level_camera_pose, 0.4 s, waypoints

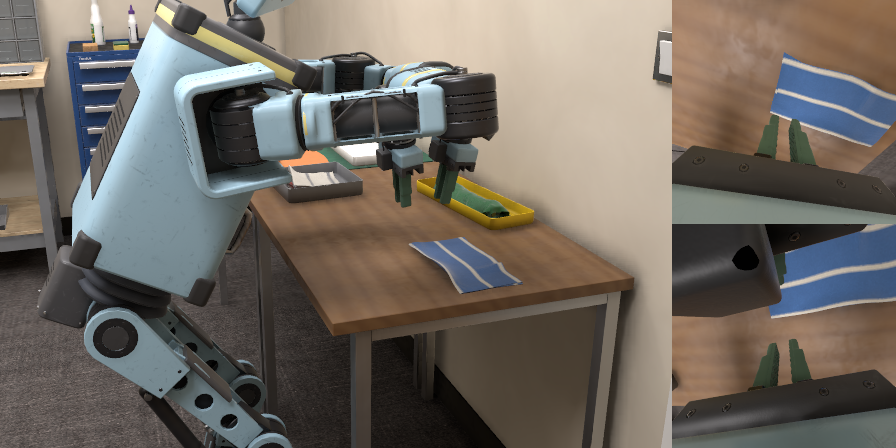R 128 480 1489, 8 98 16, 35 12 -93, 16. L 212 485 1522, -17 98 7, 34 12 -93, 16. Base. Camera 1381, 0 34 94, 100 1 0
R532620622508598516535512407016 L553621630483598507534512407016 B500500500

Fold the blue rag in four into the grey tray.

B503482500
